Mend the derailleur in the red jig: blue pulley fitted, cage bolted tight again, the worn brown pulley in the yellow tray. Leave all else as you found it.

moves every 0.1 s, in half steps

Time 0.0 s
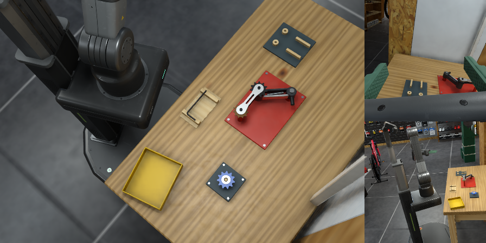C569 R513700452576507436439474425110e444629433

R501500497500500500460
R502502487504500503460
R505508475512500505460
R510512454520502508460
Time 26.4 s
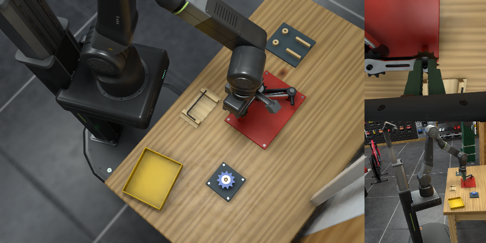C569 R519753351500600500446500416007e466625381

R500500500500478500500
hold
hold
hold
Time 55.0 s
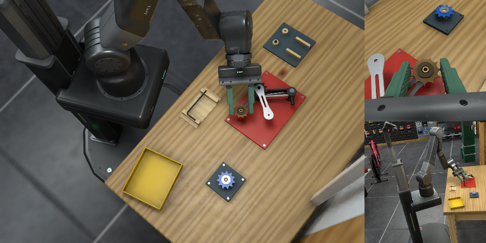C569 R519755349502559419400499497042e488636397

R498500501500500500494
hold
R499498498499500498494
R499498498
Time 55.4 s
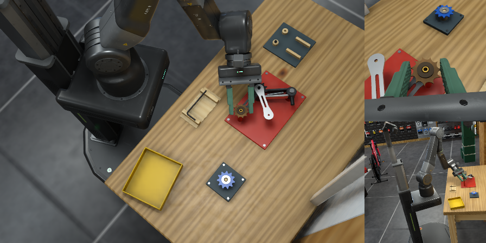C569 R519755349502558419400500497042e488636397

hold
hold
R498490501
R497480499
R497470499503504501500
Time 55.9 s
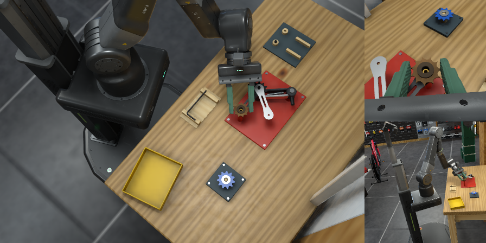C569 R519753349502558419400500498042e486634397

R491464496503508501500
R463470477502514499500
R432478456502518499500
R414488443503520501500
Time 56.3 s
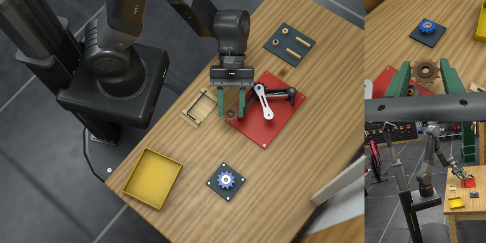C569 R509747342493560421400500509042e477629394

R405496439503522501500
R404500437502524499500
R405500439500524500500
R403500440498522501500
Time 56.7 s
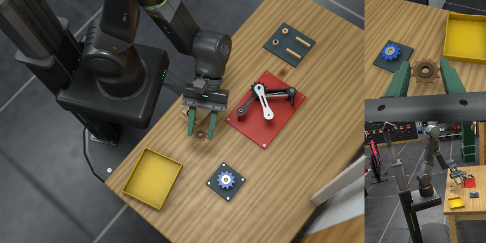C569 R488747329479561424403500526042e471627385

R403498440498522501500
R405498439498522501500
R405500439496522502500
R405504439496522502500
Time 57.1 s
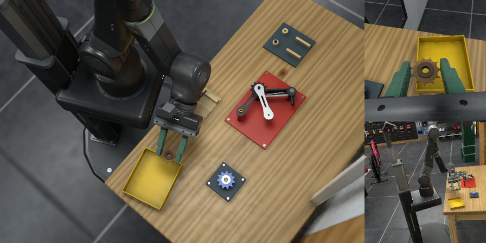C569 R467747315466560428409500542042e465626374

R410512443495522503500
R433540458493522504500
R463568477493522504500
R485566490495516503500
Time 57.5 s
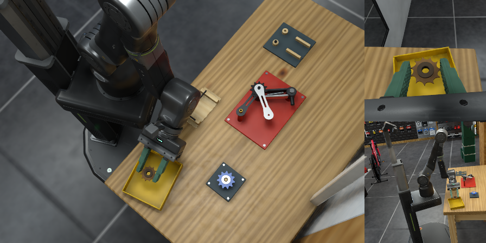C569 R454757307453556432417500556042e471633355

R496550497498508501500
R499526503
hold
hold
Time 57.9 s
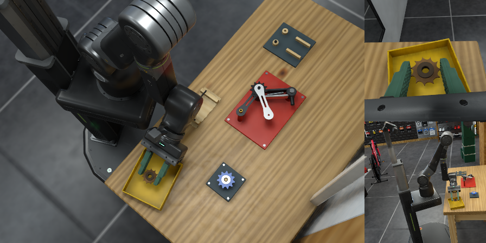C569 R454762307452556432418500558042e478639348

R498498501
R498500501
R498512501
R499524503
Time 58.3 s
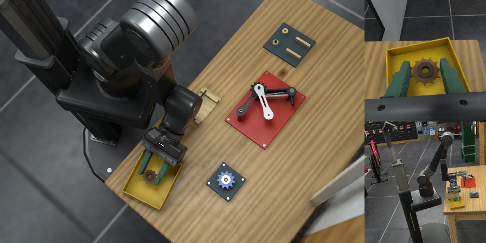C569 R454764307452556432418500558042e479640347

R500530500
R500532500
R499526503
R499518503500500500512
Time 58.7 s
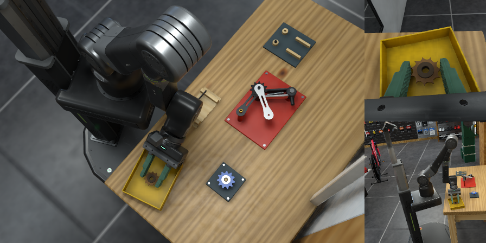C569 R454770307452556432418500558042e484647341

hold
hold
hold
hold
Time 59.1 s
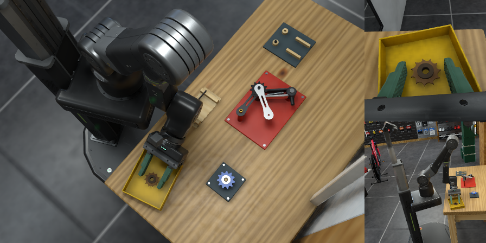C569 R454771307452556433419500558054e485648340

hold
R500480500502498499500
R503460501502492499506
R512448501505482497500
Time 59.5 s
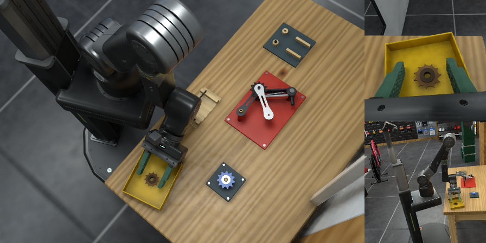C569 R455765307455557431416499554060e481643343

R531446499507472496500
R563460496507468496500
R594482494505466497500
R611494492504466498500
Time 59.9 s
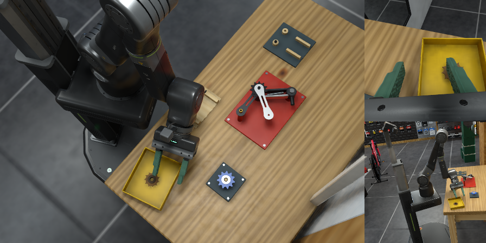C569 R471759306474562426405499532060e472633354

R613498493502466499500
R612500494499464498500
R609500493496464497500
R605500493496468497500
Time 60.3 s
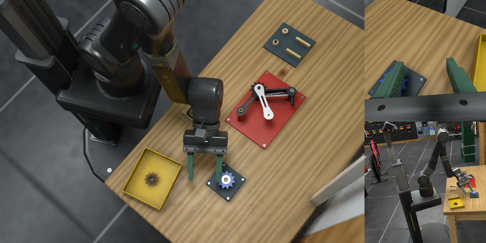C569 R495758304495561421400500507060e477635357

R594504494497472499500
R559510496496480500500
R524512499495486498500
R504508500
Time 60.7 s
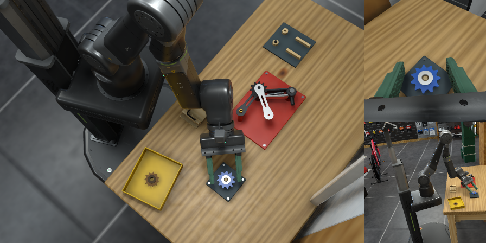C569 R506761303505558419400500493060e482638355

R498502501
hold
hold
R499512503
R501524506
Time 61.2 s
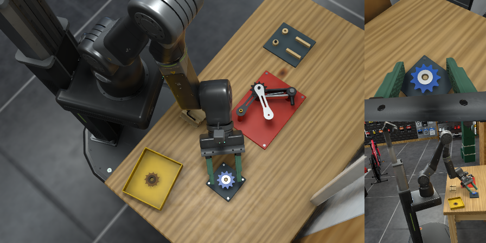C569 R506762303506558419400500493060e483639354

R503528505
R501522502
R498512501
hold
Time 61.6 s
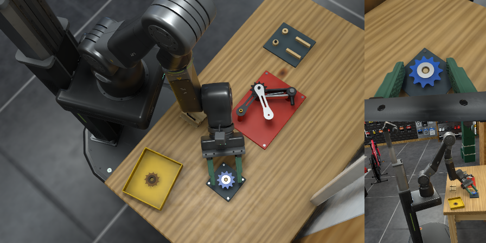C569 R507767304506558419400500493060e487643351

hold
R498500501500500500494
hold
hold
hold
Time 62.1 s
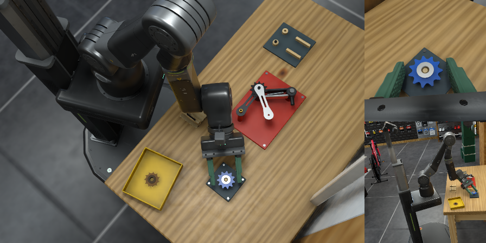C569 R507767304506558419400500493054e487643351

R499498503500500500494
hold
R498498501500500500494
hold
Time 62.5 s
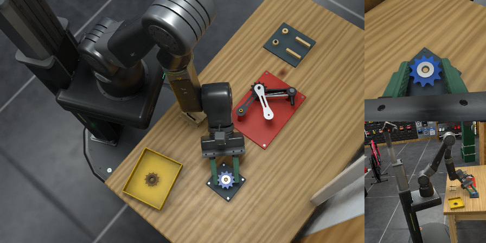C569 R507767304506558419400500493045e487643351

R498500501500500500494
hold
R499500503500500500494
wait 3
R498490501
